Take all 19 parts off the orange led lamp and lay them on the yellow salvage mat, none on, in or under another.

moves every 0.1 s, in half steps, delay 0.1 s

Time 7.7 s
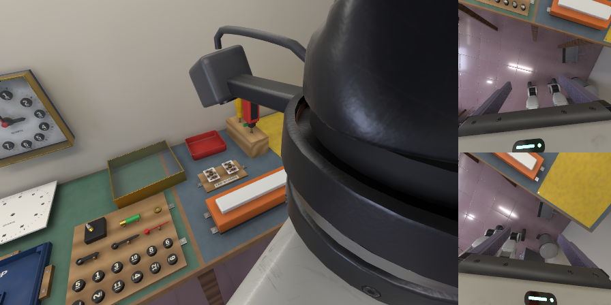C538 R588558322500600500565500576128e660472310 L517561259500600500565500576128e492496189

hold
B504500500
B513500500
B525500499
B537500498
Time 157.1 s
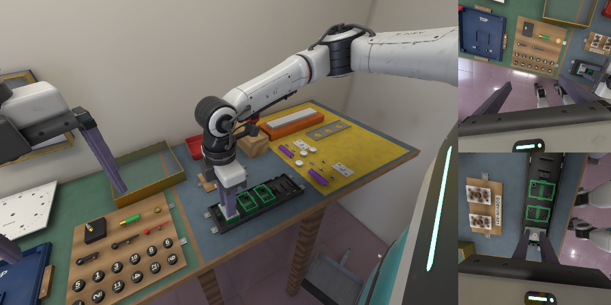C538 R495613332500600500545500411012e561532366 L444561292500600500566500575128e436499218

hold
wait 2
R500482500
R504462503
R529456512
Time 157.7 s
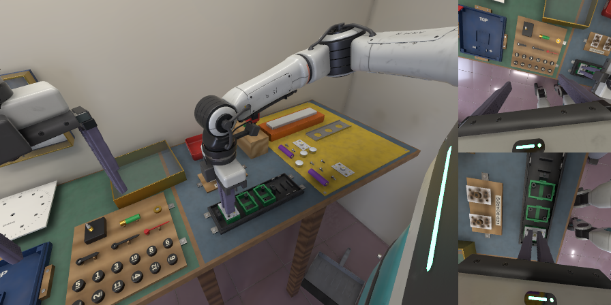C538 R495610332499600500545500411012e561530367 L444561292500600500566500575128e436499218

R558464524
R582482536
R594498541
R599506542
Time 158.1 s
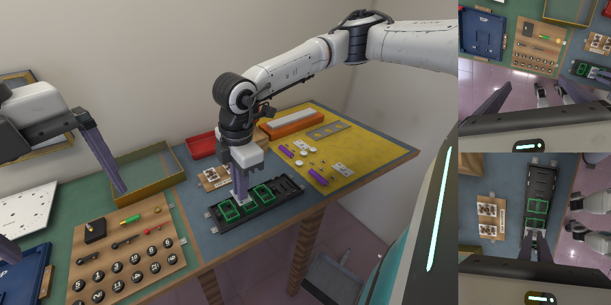C538 R509604337499600500545501411012e579527372 L444561292500600500566500575128e436499218

R601506541
R601506541e610486498
R599508542
R599506542
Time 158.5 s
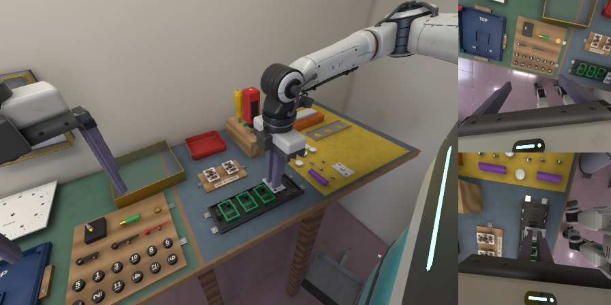C538 R534605348499600500545501411012e605525371 L444561292500600500566500575128e436499218

R601506541
R599506542
R599506542
R599506542
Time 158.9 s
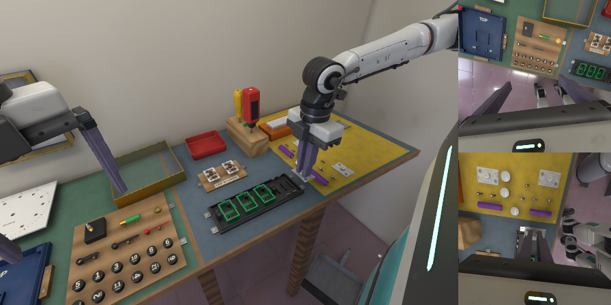C538 R556607357499600500545500411012e630523362 L444561292500600500566500575128e436499218

R599506542
R599506542
R599504542
R599504542
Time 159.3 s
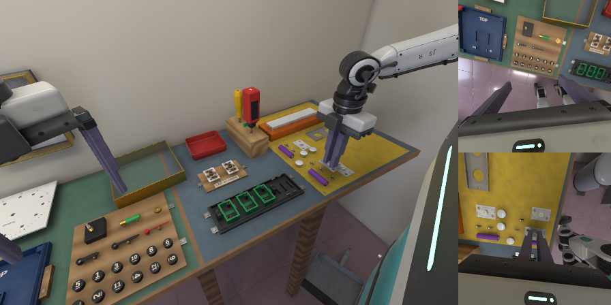C538 R578608366499600500545500411012e648519347 L444561292500600500566500575128e436499218

R599506542e550490437
R597506542e540496443
R588506537e529496453
R566504526
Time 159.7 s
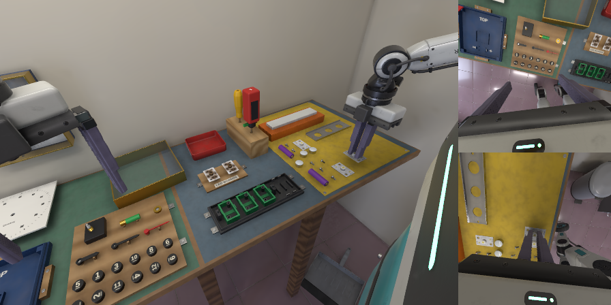C538 R599609375499600500545500411012e658517334 L445561292500600500566500575128e436499218

R541502517
R518500509
hold
R500500500
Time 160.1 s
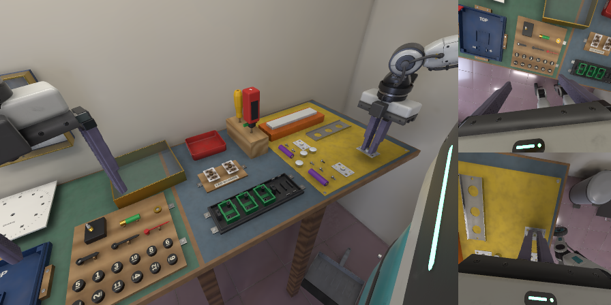C538 R605609377500600500545500411012e659516332 L444561292500600500566500575128e436499218

R500500500
R501500502
R506500511
R510500519
R514500522
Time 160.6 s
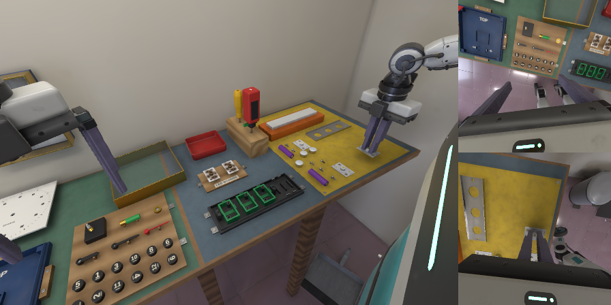C538 R606609379500600500545500411012e659516332 L444561292500600500566500575128e436499218

R513500520
R507500514
hold
hold
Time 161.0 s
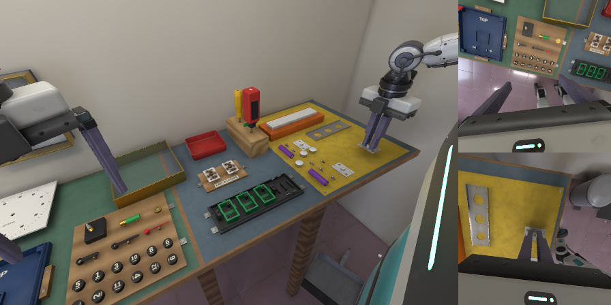C538 R608609383500600500545500411012e658516333 L444561292500600500566500575128e436499218

hold
R493500495
R484500491
R469500485
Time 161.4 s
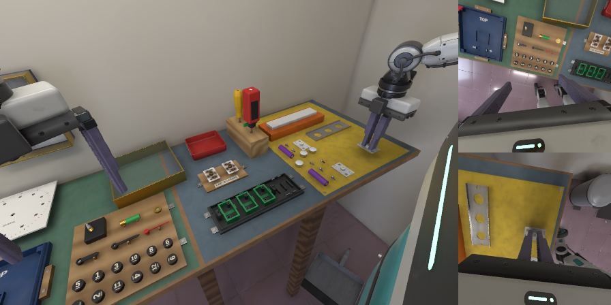C538 R605609381500600500545500411012e658516333 L444561292500600500566500575128e436499218

R459498479
R465498480
R477500487
R488500495
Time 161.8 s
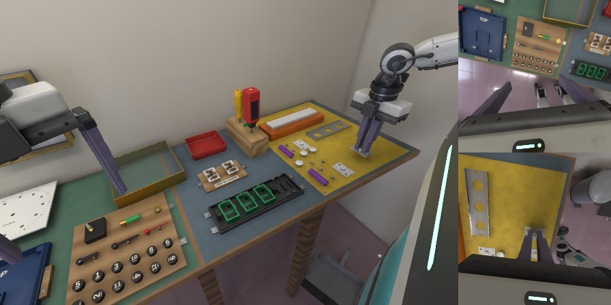C538 R599609378500600500545500411012e656517336 L444561292500600500566500575128e436499218

hold
R500500500
hold
R500504500
R500514500
